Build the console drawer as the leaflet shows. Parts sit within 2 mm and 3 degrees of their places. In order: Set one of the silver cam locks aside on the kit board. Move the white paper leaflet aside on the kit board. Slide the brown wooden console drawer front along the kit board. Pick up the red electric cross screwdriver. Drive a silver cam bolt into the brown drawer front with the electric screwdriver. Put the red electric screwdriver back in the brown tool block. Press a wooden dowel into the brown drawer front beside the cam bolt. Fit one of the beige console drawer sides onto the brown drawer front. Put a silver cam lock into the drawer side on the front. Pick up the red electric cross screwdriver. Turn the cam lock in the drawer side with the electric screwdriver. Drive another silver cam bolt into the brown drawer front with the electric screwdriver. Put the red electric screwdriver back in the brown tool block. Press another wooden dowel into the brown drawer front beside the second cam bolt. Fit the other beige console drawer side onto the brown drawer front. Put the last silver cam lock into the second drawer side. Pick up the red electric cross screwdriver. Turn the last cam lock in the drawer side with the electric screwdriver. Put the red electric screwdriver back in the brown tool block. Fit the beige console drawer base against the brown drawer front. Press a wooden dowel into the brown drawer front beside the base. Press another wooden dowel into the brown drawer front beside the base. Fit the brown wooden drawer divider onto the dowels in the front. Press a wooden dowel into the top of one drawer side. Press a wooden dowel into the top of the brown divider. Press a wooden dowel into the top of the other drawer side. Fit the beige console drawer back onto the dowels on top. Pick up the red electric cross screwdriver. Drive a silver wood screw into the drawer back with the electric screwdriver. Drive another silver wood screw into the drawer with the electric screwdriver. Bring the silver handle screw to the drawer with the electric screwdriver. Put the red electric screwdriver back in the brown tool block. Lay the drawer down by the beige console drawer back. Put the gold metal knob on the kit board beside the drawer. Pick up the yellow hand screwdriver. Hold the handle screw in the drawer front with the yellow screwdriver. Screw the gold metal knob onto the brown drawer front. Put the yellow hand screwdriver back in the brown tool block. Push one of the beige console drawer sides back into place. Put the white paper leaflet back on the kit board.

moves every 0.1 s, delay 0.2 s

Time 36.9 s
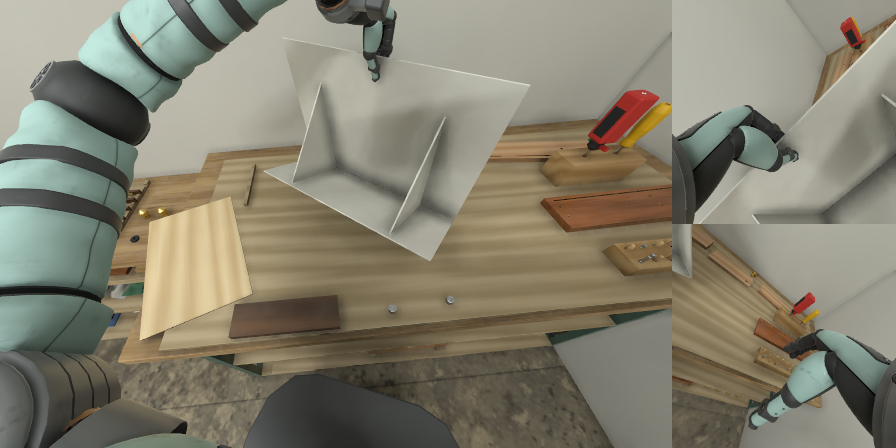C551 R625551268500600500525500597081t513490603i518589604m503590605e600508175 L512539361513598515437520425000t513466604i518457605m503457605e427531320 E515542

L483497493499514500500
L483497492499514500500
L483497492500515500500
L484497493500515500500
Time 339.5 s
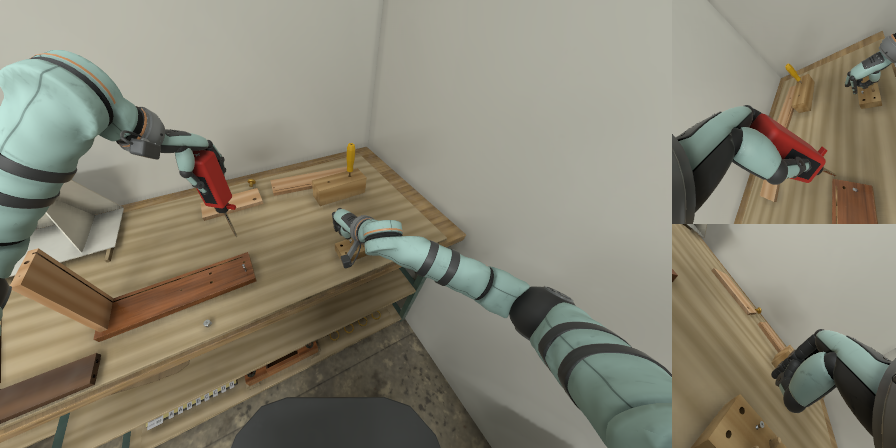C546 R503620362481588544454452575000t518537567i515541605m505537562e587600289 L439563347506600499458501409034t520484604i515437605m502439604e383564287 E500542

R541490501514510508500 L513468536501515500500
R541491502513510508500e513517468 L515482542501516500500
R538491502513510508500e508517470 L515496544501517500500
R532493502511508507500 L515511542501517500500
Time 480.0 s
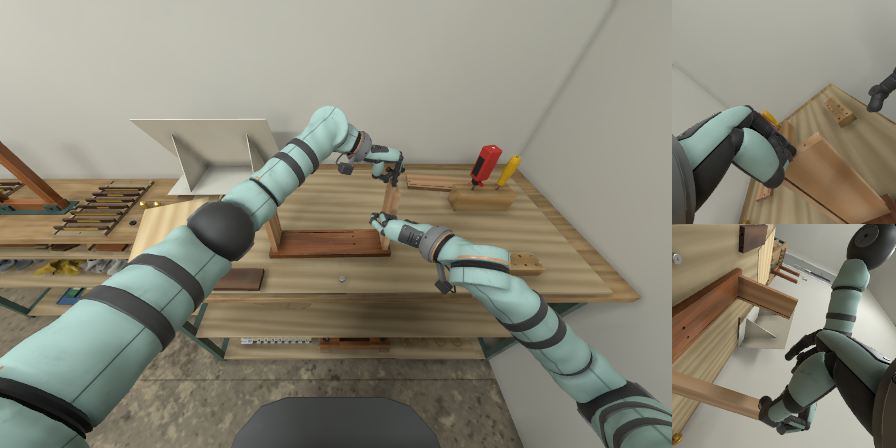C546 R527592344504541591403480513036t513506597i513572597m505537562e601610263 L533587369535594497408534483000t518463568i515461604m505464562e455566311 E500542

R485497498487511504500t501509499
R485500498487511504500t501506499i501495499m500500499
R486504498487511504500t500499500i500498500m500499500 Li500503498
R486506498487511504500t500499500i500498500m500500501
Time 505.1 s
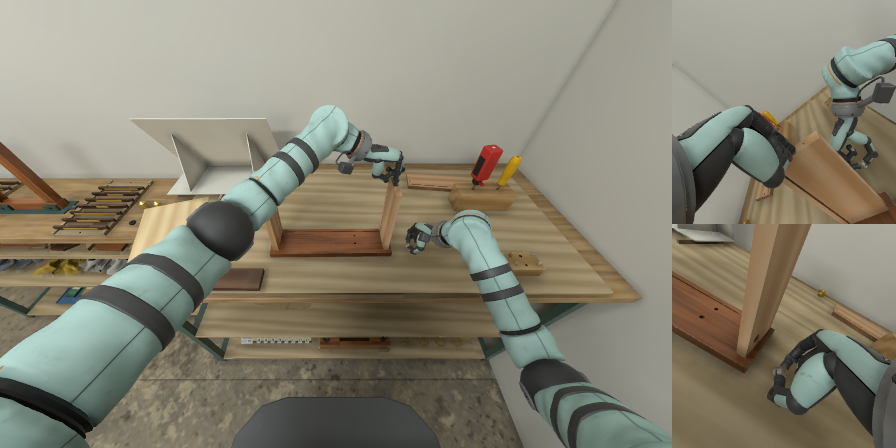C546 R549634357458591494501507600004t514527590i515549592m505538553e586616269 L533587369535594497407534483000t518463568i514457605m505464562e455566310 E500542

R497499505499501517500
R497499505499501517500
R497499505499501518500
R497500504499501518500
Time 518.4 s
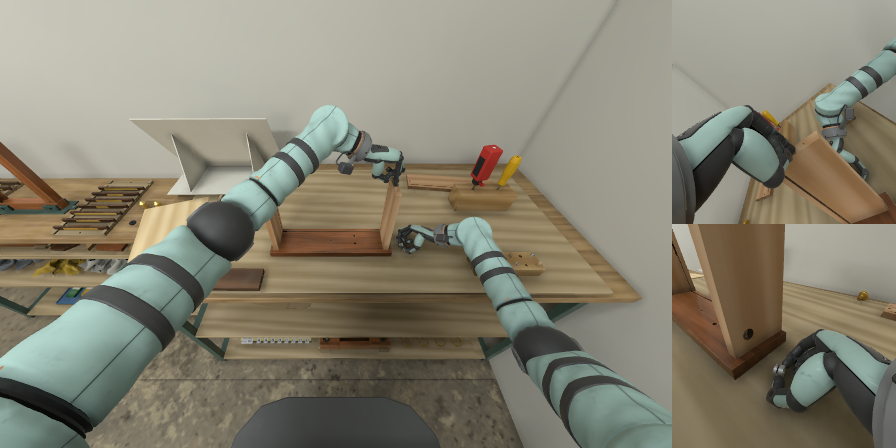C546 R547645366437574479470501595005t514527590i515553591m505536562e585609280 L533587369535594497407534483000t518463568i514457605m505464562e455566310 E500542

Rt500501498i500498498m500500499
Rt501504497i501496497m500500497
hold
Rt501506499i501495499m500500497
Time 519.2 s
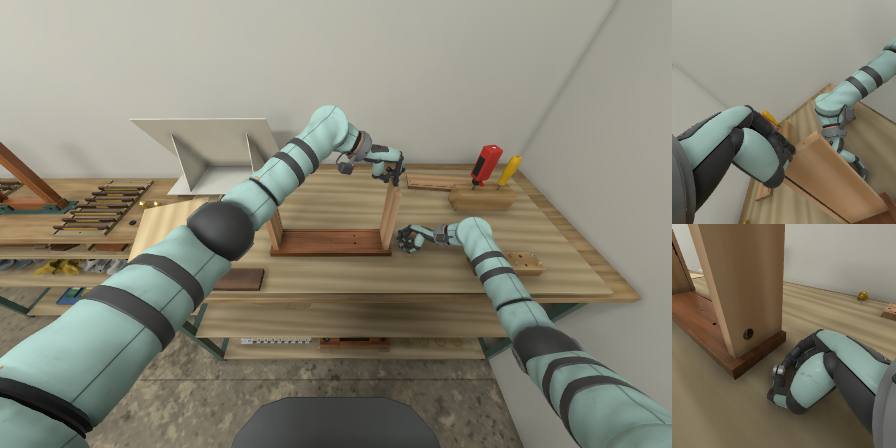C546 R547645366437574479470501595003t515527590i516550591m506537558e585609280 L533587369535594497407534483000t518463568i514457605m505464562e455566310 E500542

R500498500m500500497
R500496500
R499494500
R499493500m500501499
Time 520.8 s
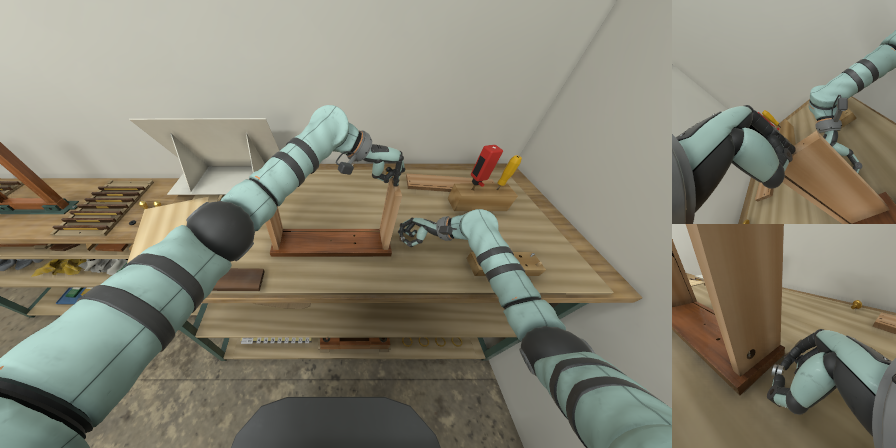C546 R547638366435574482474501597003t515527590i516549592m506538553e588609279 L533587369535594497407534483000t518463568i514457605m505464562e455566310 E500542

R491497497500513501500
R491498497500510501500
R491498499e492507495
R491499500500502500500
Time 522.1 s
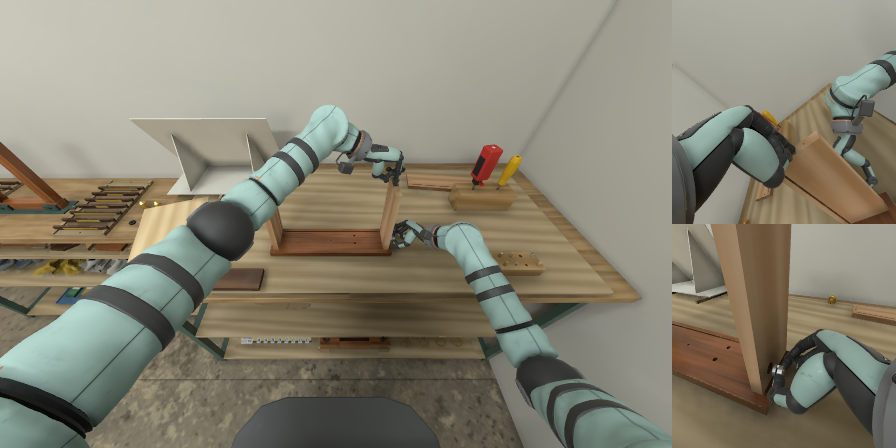C546 R539636365432573500501501600003t515527590i516549592m506538553e585616270 L533587369535594497407534483000t518463568i514457605m505464562e455566310 E500542

R498499500
R498499499
R498499499
R498499500
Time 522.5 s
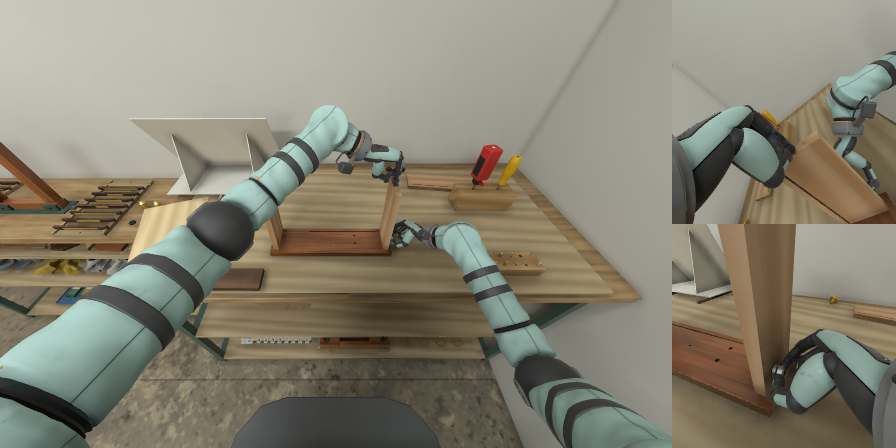C546 R538636365432573500500501600003t515527590i516549592m506538553e585616271 L533587369535594497407534483000t518463568i514457605m505464562e455566310 E500542

R498499500
R497499500
hold
R498499499
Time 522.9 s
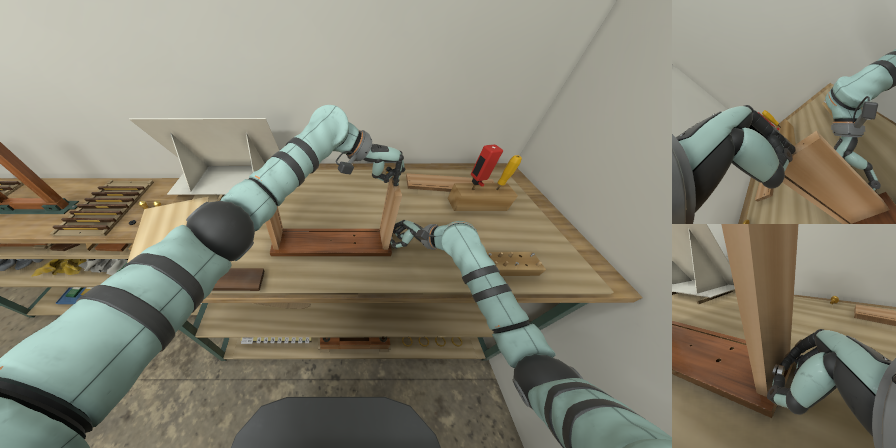C546 R537636365432573500501501600003t515527590i516549592m506538553e584616271 L533587369535594497407534483000t518463568i514457605m505464562e455566310 E500542

R498499499 Li499497500
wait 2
Rt501505498i500496498
Rt500502499i500498499
Rt500499500i500501500
Rt500498500
R498499500t500498500i500502500
Rt500497500i500502500
Rt500496500i500504500
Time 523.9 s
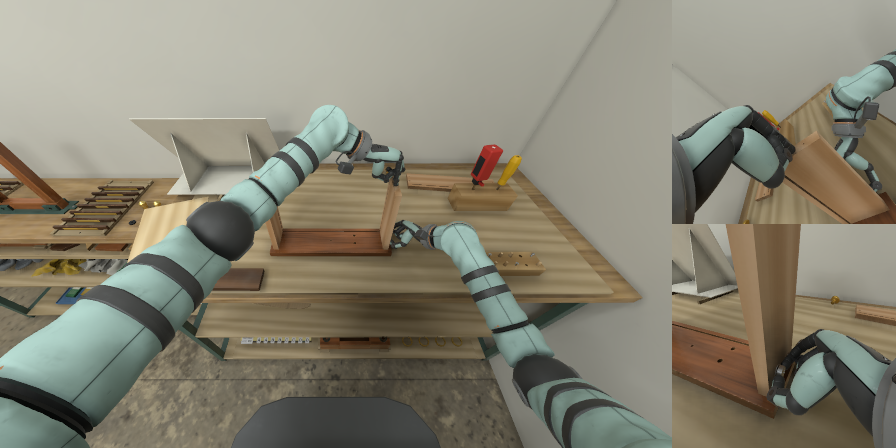C546 R537636365432573500501501600006t515526590i515551591m506538553e584616271 L533587369535594497407534483000t518463568i514457605m505464562e455566310 E500542

Rt500496500
Rt500497500i500503500
Rt500498501i500502501
Ri500502501
hold
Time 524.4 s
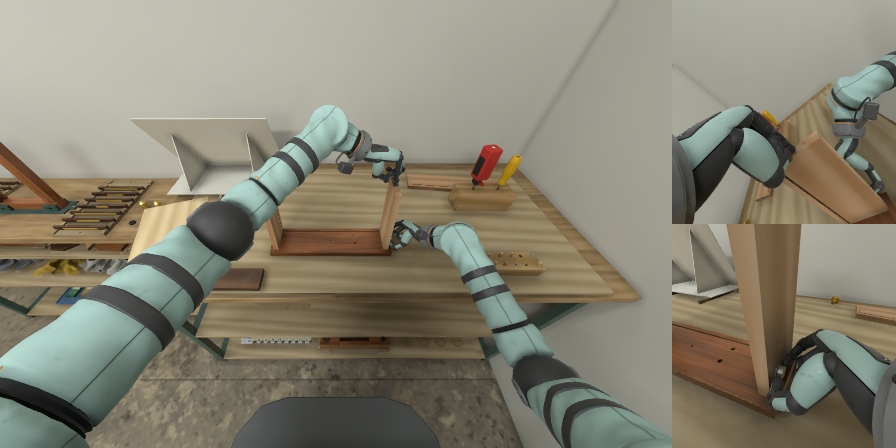C546 R537636365432573500501501600011t514522590i516554591m506538553e584616271 L533587369535594497407534483000t518463568i514457605m505464562e455566310 E500542

hold
R501499499t501499500
R504499499
R506499500t500501500m500500502
R506499500t499502500i499500500m500499505
R504499500m500500505
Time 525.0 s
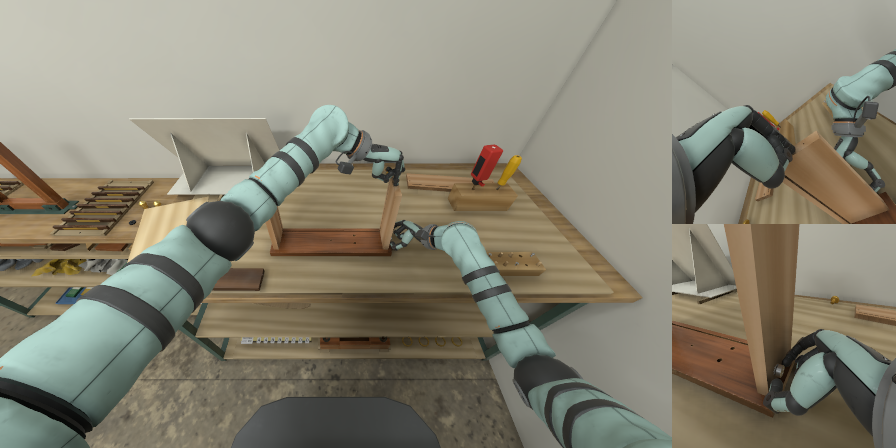C546 R538636365432573500500501600013t515521591i516556592m506538553e585616270 L533587369535594497407534483000t518463568i514457605m505464562e455566310 E500542

R502499499m500500505
R500498496t500501500m500500505
R499498494
R500499493
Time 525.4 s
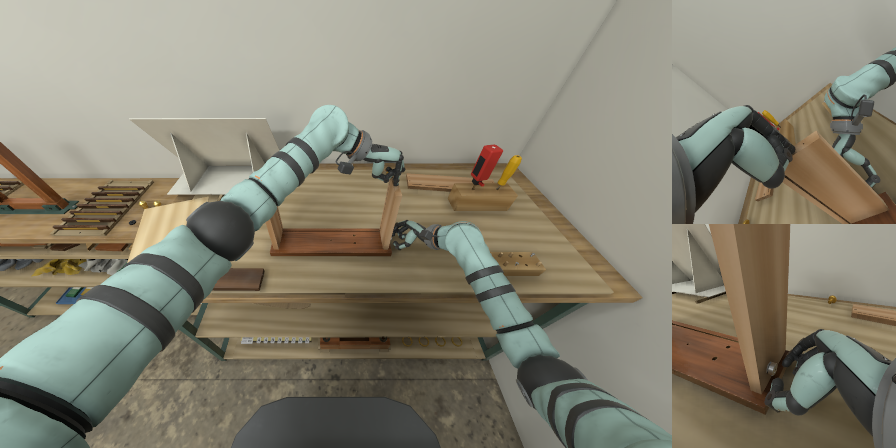C546 R540636364432573500501501600011t514523591i515556592m506537559e586616270 L533587369535594497407534483000t518463568i514457605m505464562e455566310 E500542

R500499493
R499499496
R497499499
R496499500
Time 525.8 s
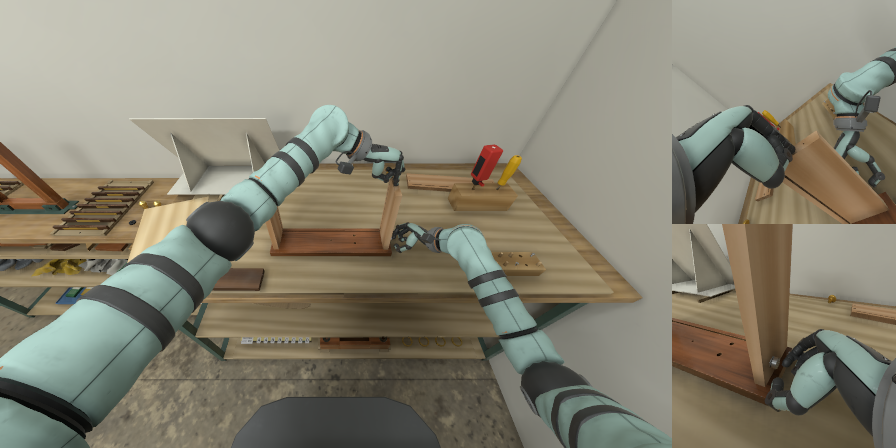C546 R540636362432573500501501600010t514523591i515556592m506537562e586617268 L533587369535594497407534483000t518463568i514457605m505464562e455566310 E500542

R496499500
R496499500
R496499499
R495499499
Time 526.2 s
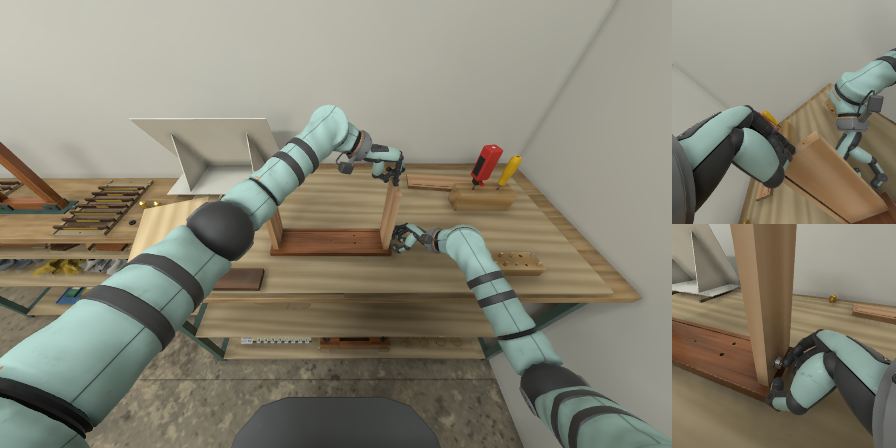C546 R539636362432573500501501600010t514523591i514555592m506537562e586617268 L533587369535594497407534483000t518463568i514457605m505464562e455566310 E500542

R494499500
R494499500
R493499499 Li499497500
Li499496500
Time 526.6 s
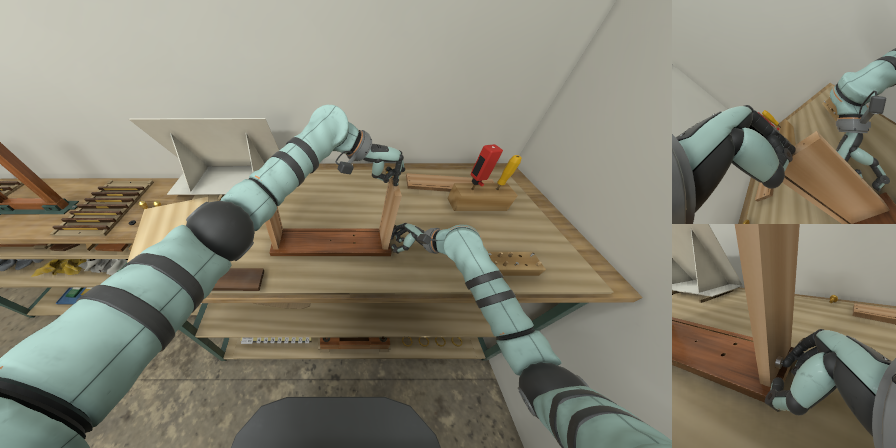C546 R538636362432573500501501600010t514523591i514555591m506537562e585617268 L533587369535594497407534483000t518463568i514458605m505464562e455566310 E500542

hold
hold
Li499495501
hold
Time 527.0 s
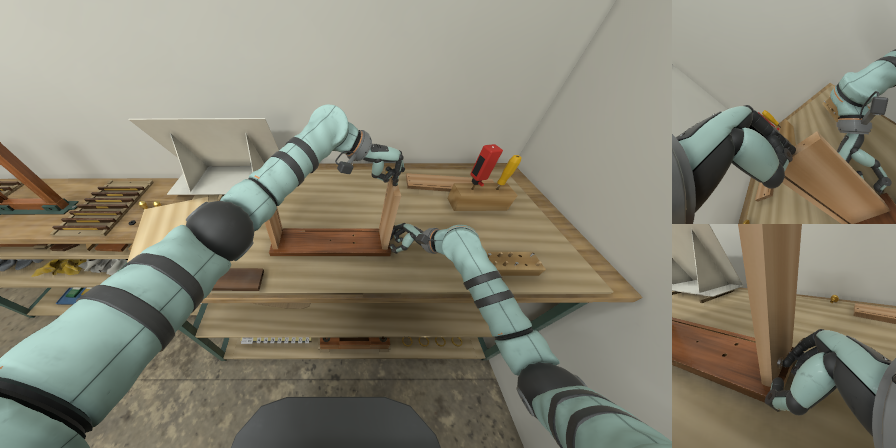C546 R537636362432573500501501600010t514523591i514555591m506537562e585617268 L533587369535594497407534483000t518463568i514458605m505464562e455566310 E500542

Ri500500501 L499506499
L500509499
R497499500 L500510499
R496499500
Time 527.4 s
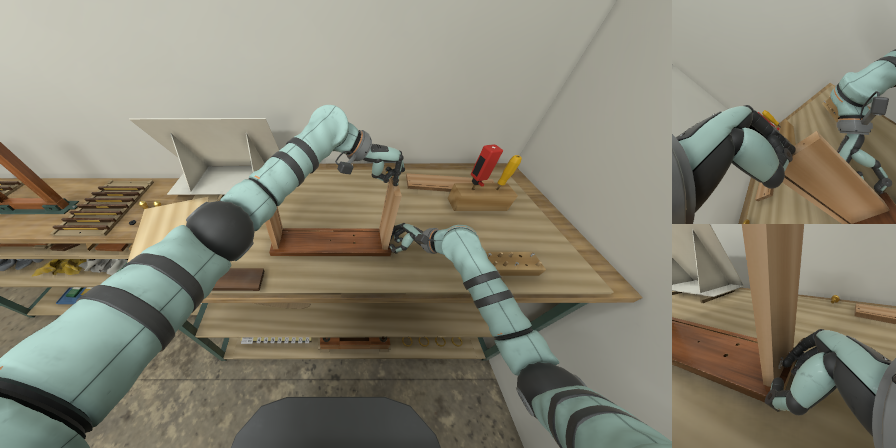C546 R537636362432573500501501600010t514523591i514556591m506537562e585617268 L533587369535594497407534483000t518463568i514457605m505464562e455566310 E500542

hold
R495499500
Ri500499501
R495499500
Li499495501
hold
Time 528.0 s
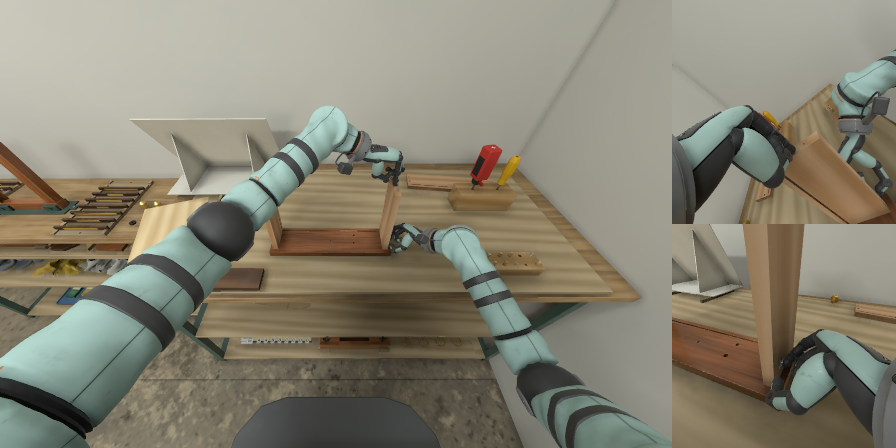C546 R537636362432573500501501600010t514524591i514556592m506537562e585617268 L533587369535594497408534483000t518463568i514458605m505464562e455566311 E500542

hold
R500498500 L499502500
R508495500 L498488500
R515487500i500499500 L491475499500499502500
R516476499i500500499 L480466497500498503500i500501500
R516466500501499499500 L466472496500497505500i500502499
R519459502501499497500 L453483495499495507500i500502499
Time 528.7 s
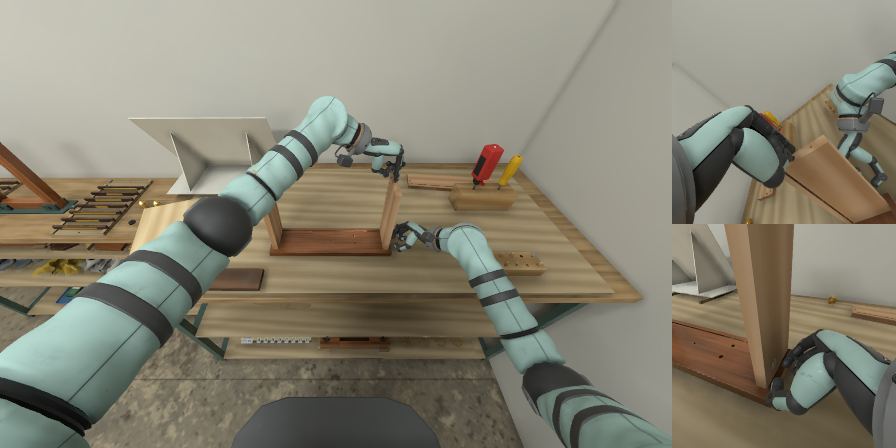C546 R540634361432573500501501600010t514524591i514555593m506537562e588616267 L531582369534594497407533483000t518463568i514457605m505464562e454564310 E500542

R526460508501498492500e518476518 L447492495499494508500
R532465515501496488500e516472523 L446495496499494508500i500501500
R535469518501496486500 L447495497499494509500
R536470518501496485500 L448495496499494509500
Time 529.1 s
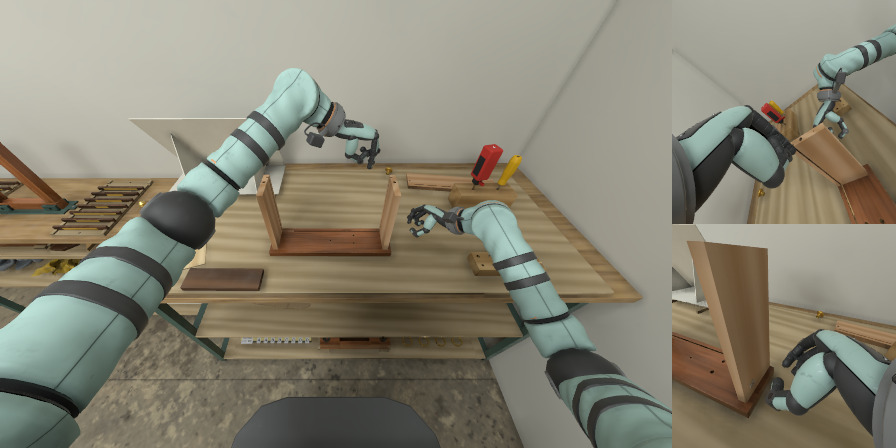C546 R552617365438579499498499600010t514524591i514555592m506537562e598605275 L510574368523597499406522475000t518463568i514459604m505464562e433564312 E500542

R537469517502496485500 L447494496499494508500
R537469517502496485500 L446494495499494508500
R536469517502496485500 L448495495499495509500
R535470517502496485500 L451495496499495508500
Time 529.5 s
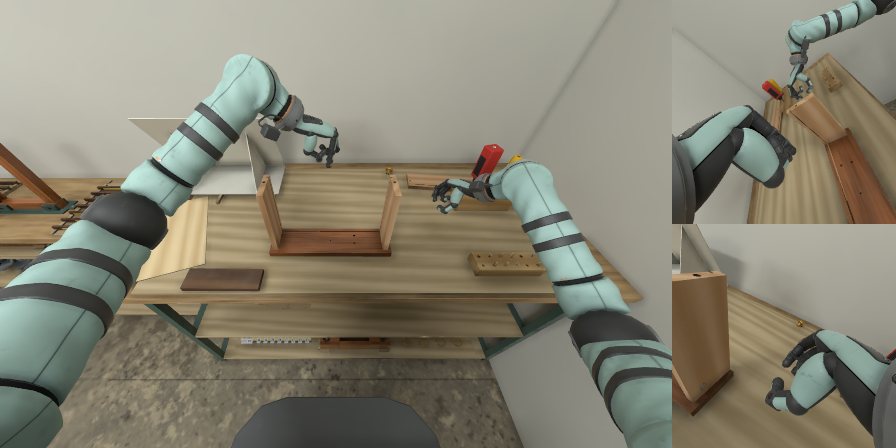C546 R569604372457590498491498600010t514524591i514555592m506537562e603590284 L487572366511599500407510465000t518463568i514460605m505464562e416562308 E500542

R536470518502496485500 L460495498499495506500
R536470518502496484500 L471496498499497505500
R535471517502497485500 L483497498
R533473515502497486500
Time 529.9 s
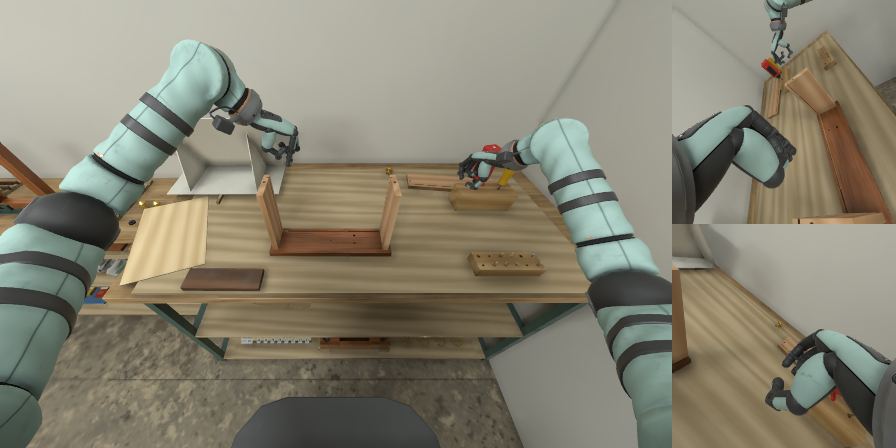C546 R584593380475597498485499599010t514524591i514555592m506537562e604579290 L470571366501600500409501459000t518463568i514460605m505464562e408559306 E500542

R527478512502497488500 L499499499500499501500
R518484508501498491500
R510490505501499494500 L499499498500500500500
hold
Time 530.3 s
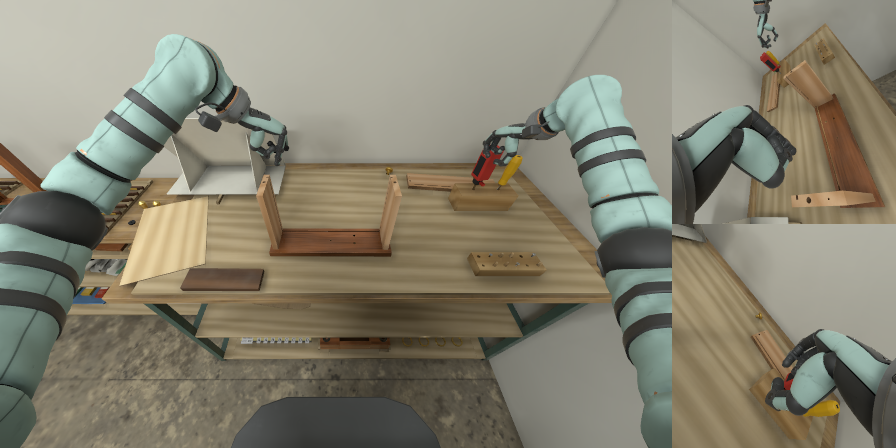C546 R599583387495600499480500598010t514524591i514555592m506537562e601565297 L465571365498600499410498457000t518463568i514460605m505464562e405558305 E500542

hold
R499499498
hold
hold
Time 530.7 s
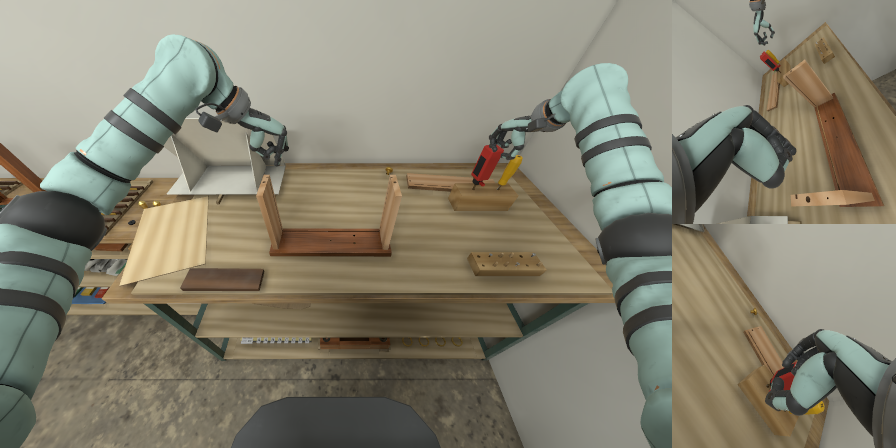C546 R602580389500600500479500598010t514524591i514555592m506537562e600562299 L465571365498600499410498457000t518463568i514460605m505464562e405558305 E500542

R499498498
L500499499
R498498497
hold
R499498498
hold
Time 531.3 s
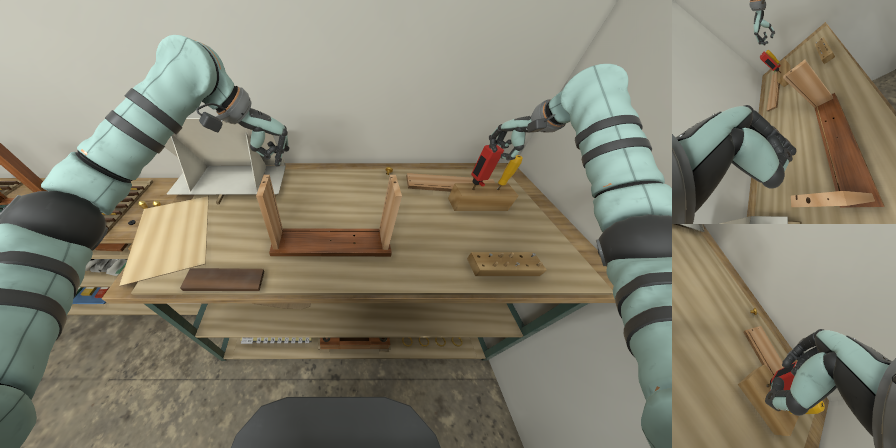C546 R602580388500600500479500598010t514524591i514555592m506537562e600562298 L465571365498600499409498458000t518463568i514460605m505464562e405558305 E500542

B501499500
B509494500
B522487500
B534480500
B540475501
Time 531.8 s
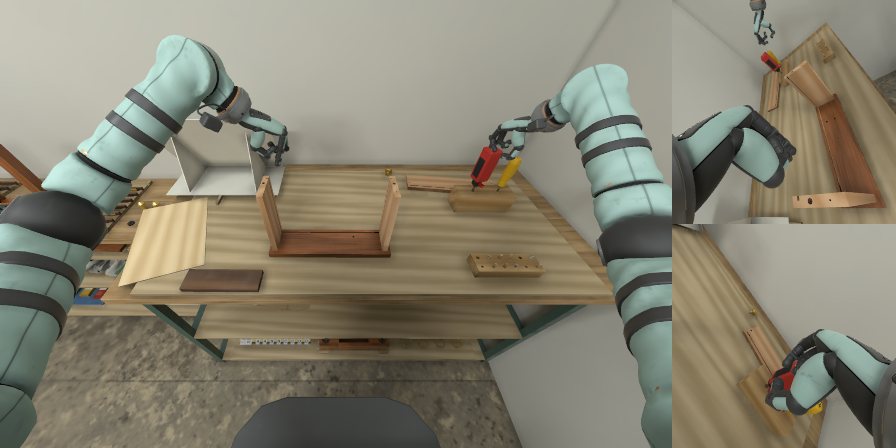C546 R602579389500600500479500598010t514524591i514555592m506537562e600563300 L466570366499600500409499457000t518463568i514460605m505464562e406558306 E500542

B542474501
B536477500
B525484500
B512493500
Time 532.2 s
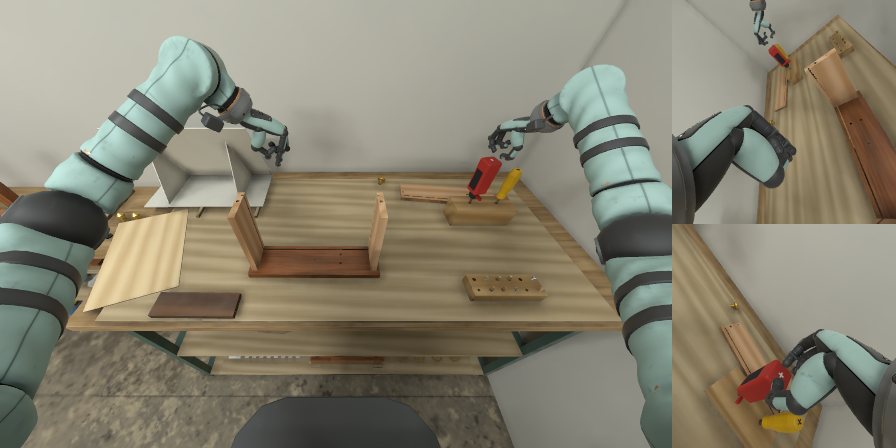C547 R601582388500600499479501598010t514524591i514555592m506537562e597562295 L465572365498600498409497458000t518463568i514460605m505464562e404558301 E500542

hold
hold
hold
hold
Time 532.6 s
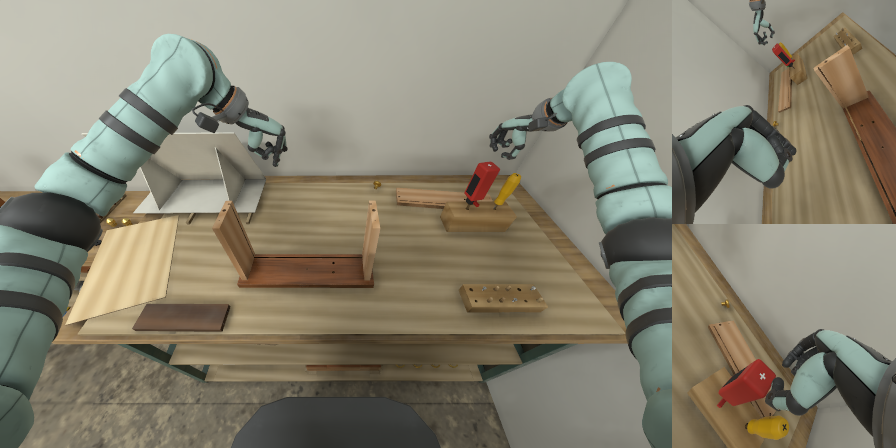C546 R601579388500600500479500598010t514524591i514555592m506537562e601563298 L465570364498600500410498457000t518463568i514460605m505464562e405558305 E500542

hold
hold
hold
hold
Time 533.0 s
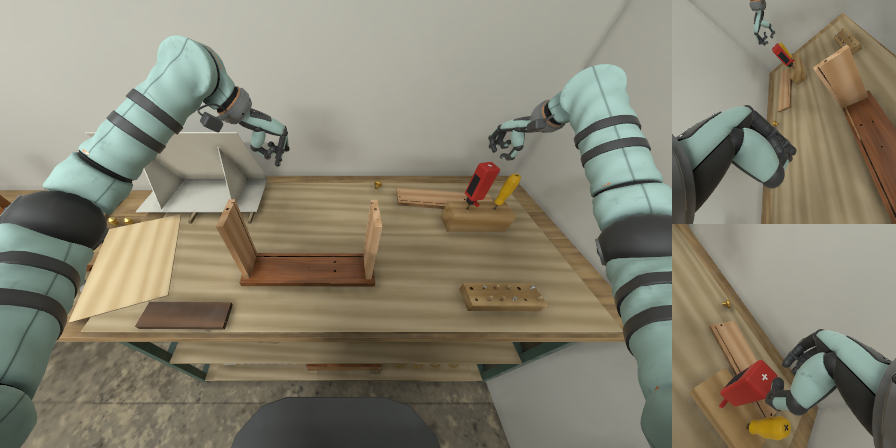C546 R602581388500600499479501598010t514524591i514555592m506537562e599562298 L465571365498600499409498458000t518463568i514460605m505464562e405558304 E500542

hold
hold
Rt500498503i500503504m500500503
Rt500490510i499513511m499502517
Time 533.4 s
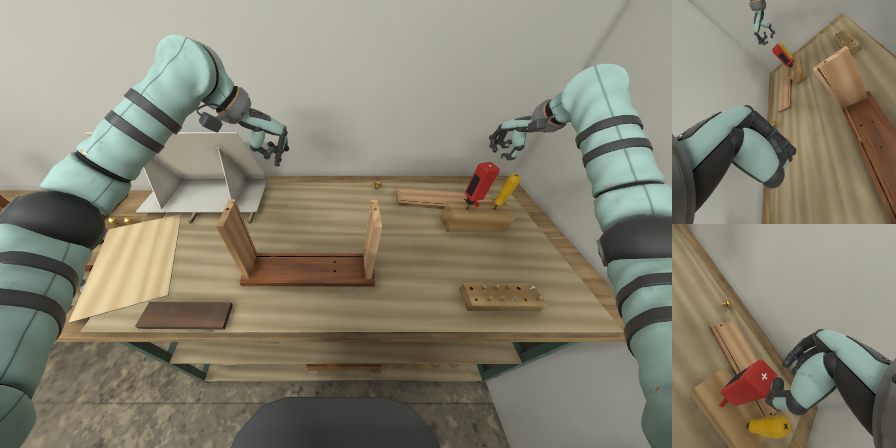C546 R602580388500600500479500598010t514524591i514555592m506537562e600562299 L465571365498600499410498457000t518463568i514460605m505464562e406558305 E500542

Rt501477513i501525513m498520535
Rt501471510i502529508m498540538
Rt500477504i504519502m499550526
Rt498487499i503510499m500531509
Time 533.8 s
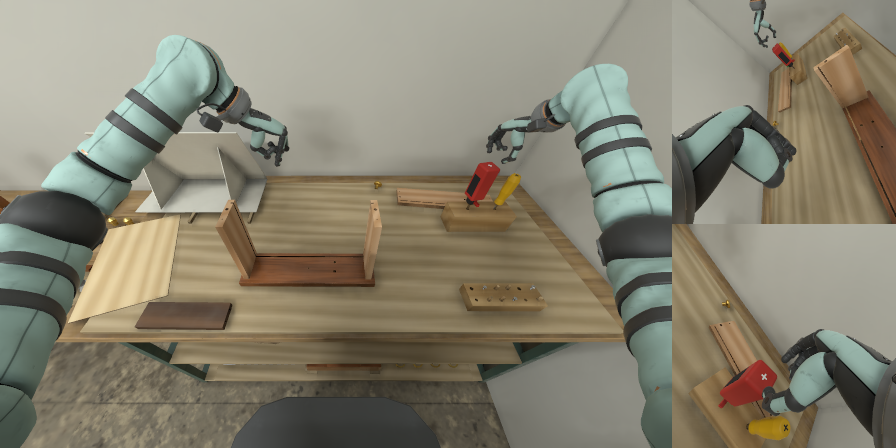C546 R602581388500600500479500598038t515509602i514574605m504544589e600562298 L465571365498600499410498458000t518463568i514460605m505464562e405558304 E500542

Rt498494498m500519500
hold
hold
R498499499t499509501i500496501m500495500
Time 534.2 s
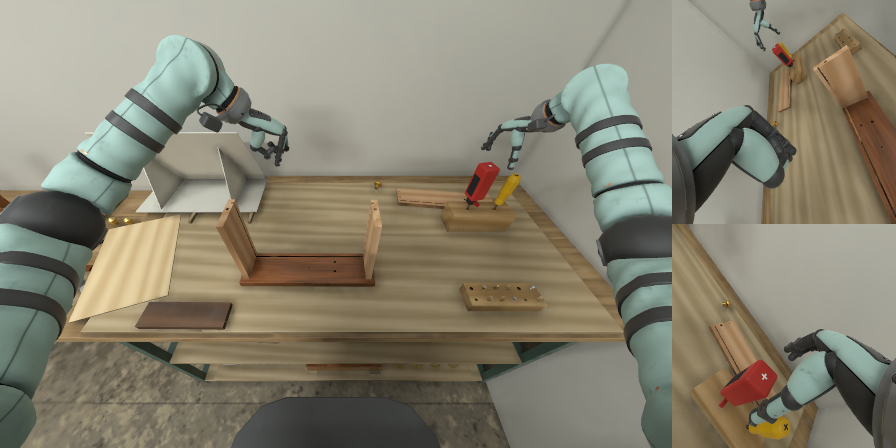C546 R602580388500600500479500598081t513491603i517589604m503586605e600562298 L465571365498600499410498457000t518463568i514460605m505464562e405558305 E500542

R497499499t499511501i500490501m500489500
R497498498t500510501i500490500m500494500
Ri500496499m500495500
Ri500499499m500497500
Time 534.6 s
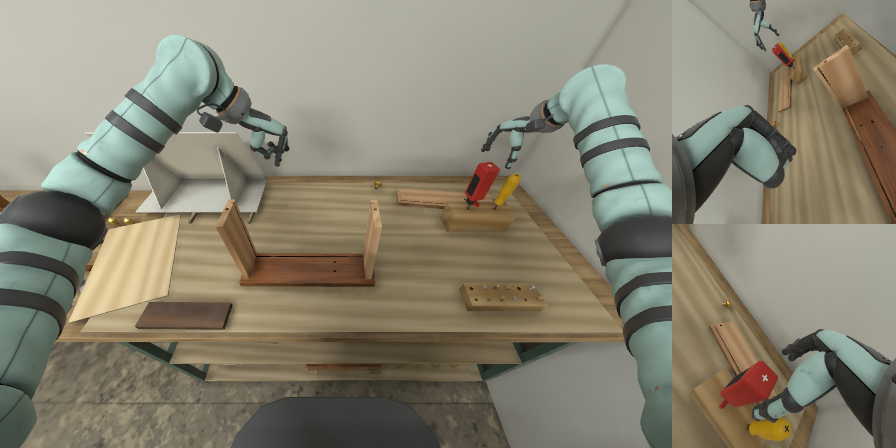C546 R601581389500600500479500598071t513498604i517581606m503582605e600562299 L465571365498600499410498458000t518463568i514460605m505464562e405558305 E500542

hold
R499500499t500504500i500496500m500497500
R499511500500502499500t500505500i500494500m500495500
R498524501499504498500t500502500i500498500m500499500
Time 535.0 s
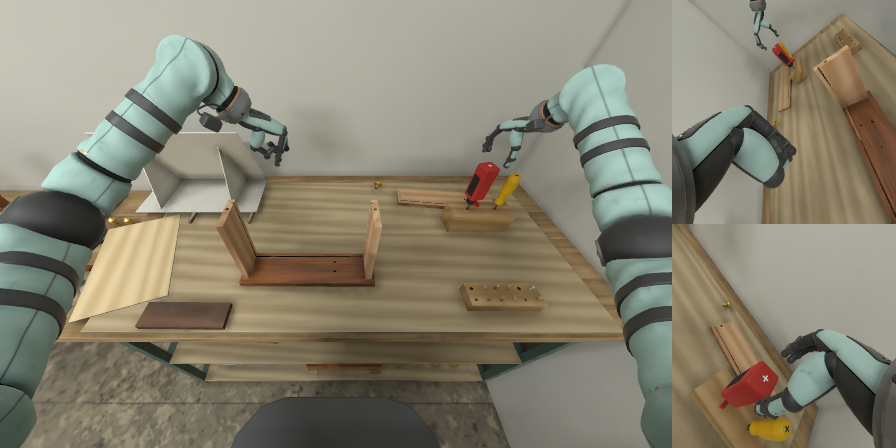C546 R601581389500600500479500598064t513501604i517577605m503578605e599563299 L465571365498600499410498457000t518463568i514460605m505464562e405558305 E500542

R498531500t500506500i500496500m500498500
R499531499t500503500m500498500
R500528498t500504500i500496500m500495500
R500523498m500495500
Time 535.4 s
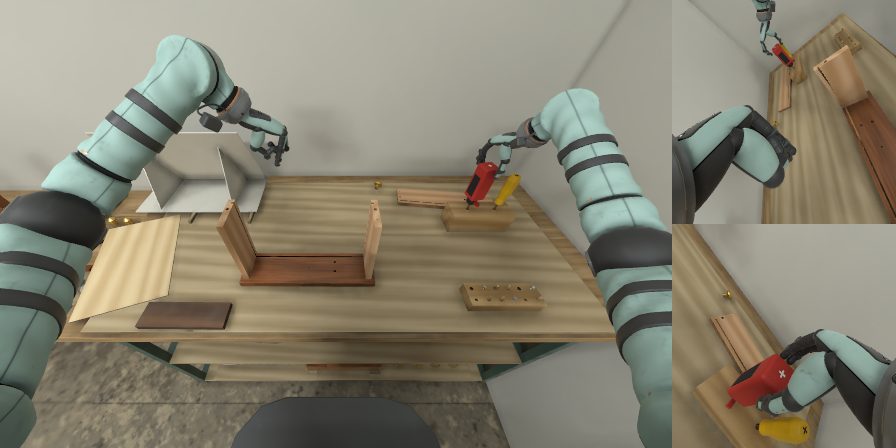C546 R601593389502600499482502598054t513507604i517572605m503575605e599569297 L465571365498600499410498458000t518463568i514460605m505464562e406558305 E500542

R499515498t500504500i500497500m500499500
R499508498t500509500i500494500m500499500
R499503498t499500500i501500500m500499500
Rt500498500
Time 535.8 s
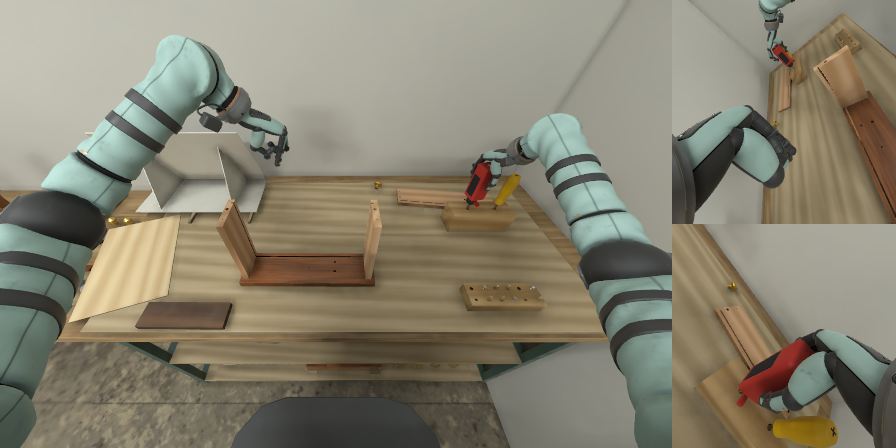C546 R601601389502600499482501598048t513510604i517569605m503571605e599573296 L465571365498600499410498458000t518463568i514460605m505464562e405558305 E500542

Rt500496500
Rt500497500i500501500m500499500
hold
hold
Rt500501500i500495500m500495500
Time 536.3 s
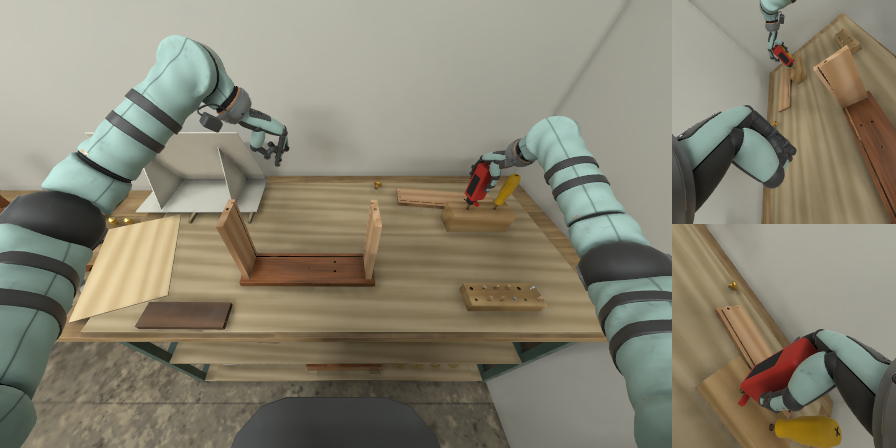C546 R601602389502600499482502598049t513508604i518570605m503570605e599573296 L465571365498600499410498458000t518463568i514460605m505464562e406558305 E500542

hold
Ri500495500m500495500
Ri500495500m500495500
Ri500495500m500495500
Rt500505500i500498500m500499500
Rt500510499i500496499m500499499
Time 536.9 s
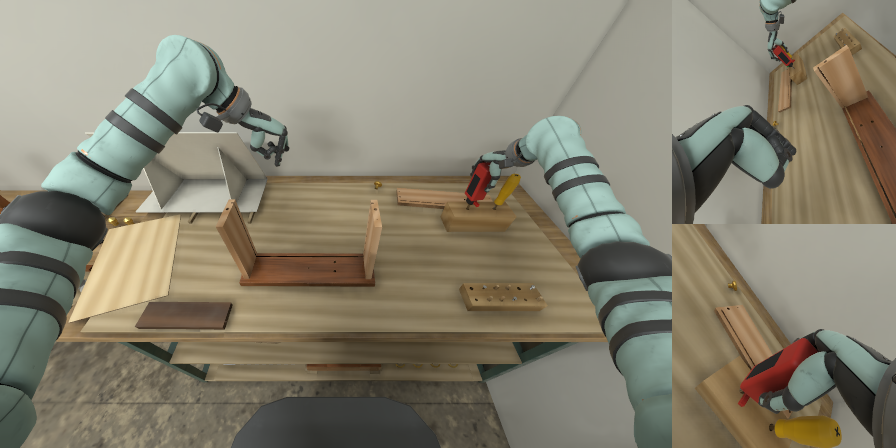C546 R601602389502600499482501598042t513509604i518564605m503564606e599573296 L465571365498600499410498457000t518463568i514460605m505464562e406558305 E500542

Rt501514499i499494499m500497499
Rt501510499i499492499m500496499
Rt501511499i500490499m500493499
Rt500510499
hold
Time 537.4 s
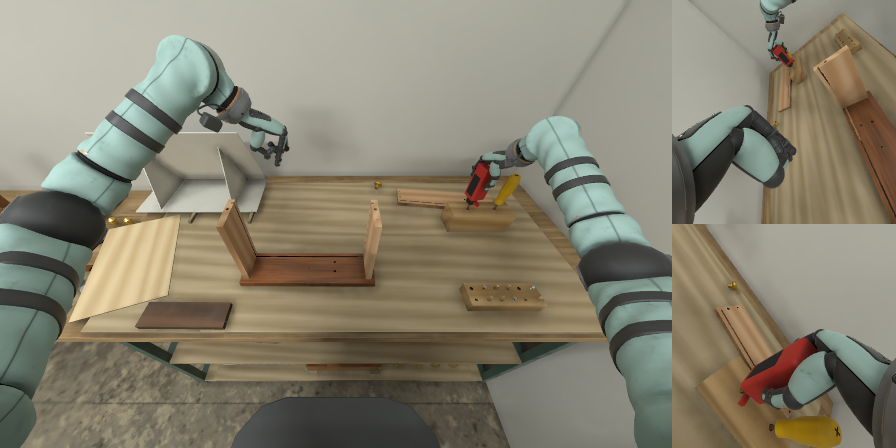C546 R601602389502600499482501598038t513514604i517564605m503565605e599573296 L465571365498600499410498458000t518463568i514460605m505464562e406558305 E500542

hold
R500502498500501500500
R500504498
R500506498
R500508498499500500500
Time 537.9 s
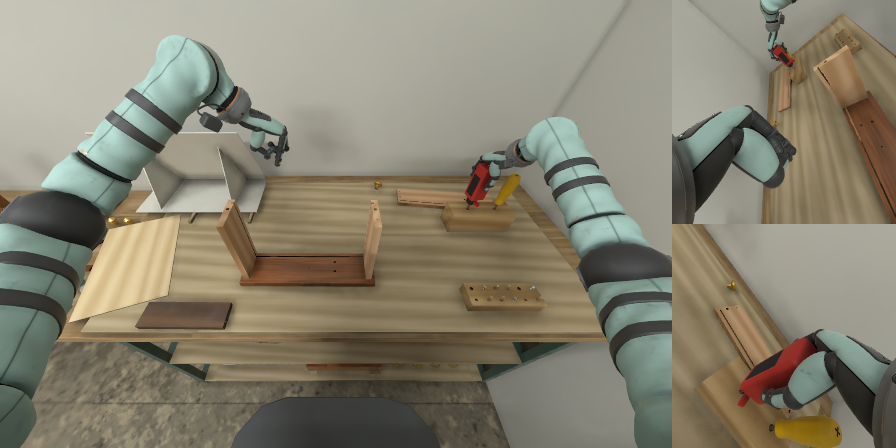C546 R601602390501600500483501599038t513513604i518563606m503564606e600574296 L465571365498600499409498458000t518463568i514460605m505464562e406558305 E500542

R500508499
hold
R501508499
Rt501512499m500495499
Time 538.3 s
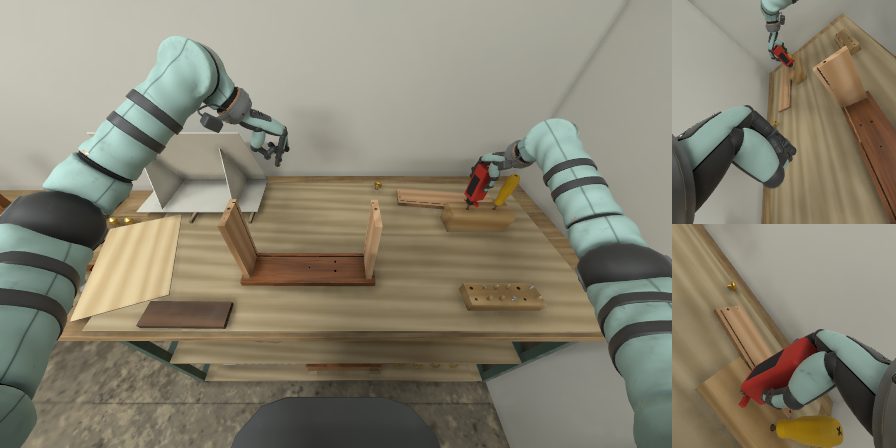C546 R601602390501600500483500599037t512513604i518563606m503564605e600574297 L465571366498600499409498458000t518463568i514460605m505464562e406558306 E500542

hold
hold
Rt502516497i499488497m500493498
Rt503531490i499479493m500488496
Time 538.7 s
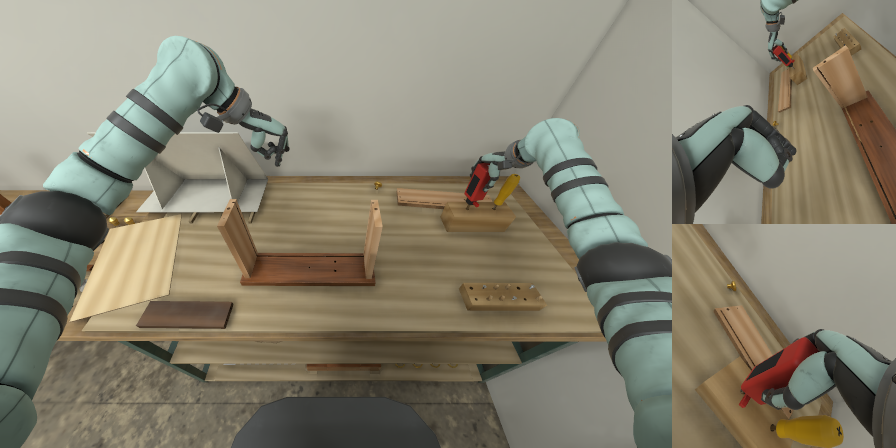C546 R601602390501600500483500599037t512514604i518563606m503564605e600574297 L465571366498600499409498458000t518463568i514460605m505464562e406558306 E500542

Rt506545479i499469488m501482494
Rt506546478i499468487
R501506499m501482494
R501505499
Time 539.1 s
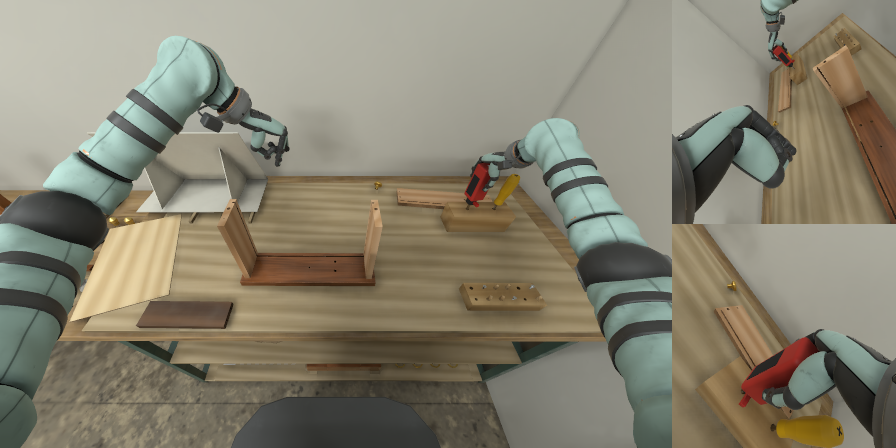C546 R601602390501600499483501599035t512515604i516563605m503563605e600574297 L465571366498600499409498458000t518463568i514460605m505464562e406558306 E500542

R501503499
R501502499
R500501499
R500500498
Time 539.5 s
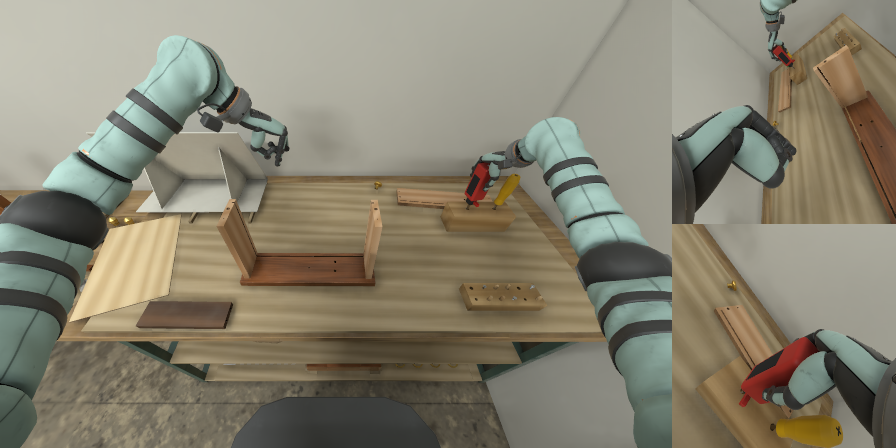C546 R601602390501600499483501599035t512515604i518563605m504564605e599574297 L465571366498600499410498457000t518463568i514460605m505464562e406558305 E500542

R500499498
hold
hold
hold
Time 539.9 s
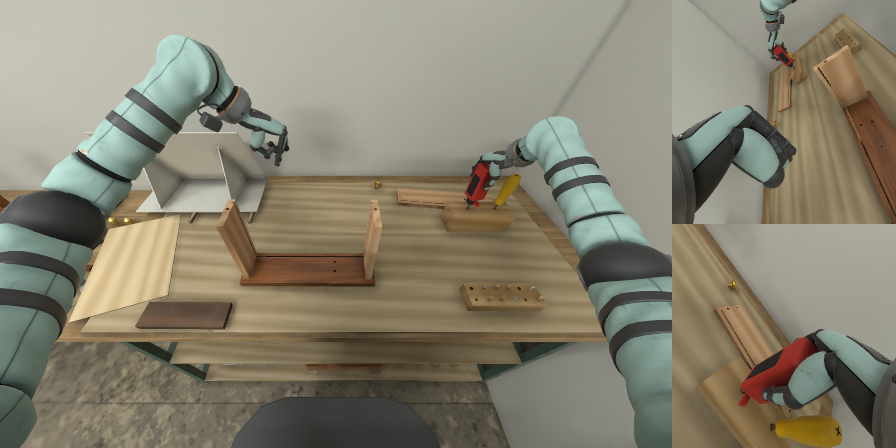C546 R601602389501600499483501599035t512515604i518563605m504564605e599573296 L465571365498600499410498457000t518463568i514460605m505464562e406558305 E500542

hold
hold
hold
hold
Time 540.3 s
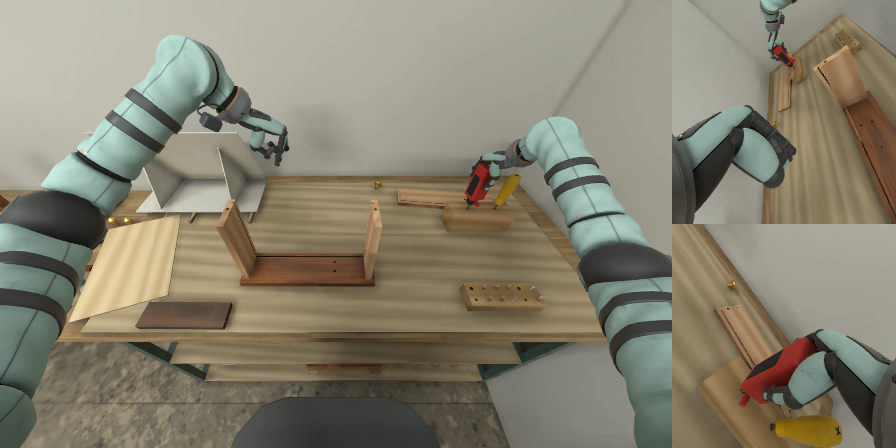C546 R601602389501600499483501599035t512515604i518563605m504564605e599574296 L465571365498600499410498457000t518463568i514460605m505464562e406558305 E500542

Rt507545477
hold
hold
hold
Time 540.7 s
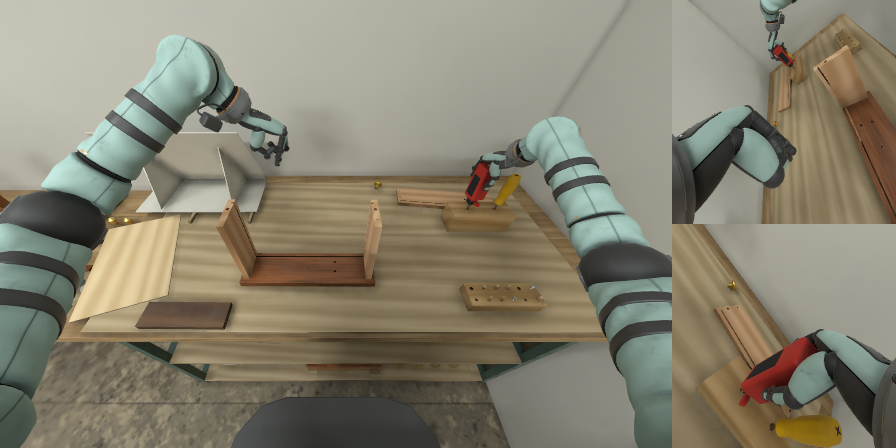C546 R601602389501600499483501599035t513515604i518563605m504564605e599574296 L465571365498600499410498457000t518463568i514460605m505464562e406558305 E500542

hold
hold
hold
hold
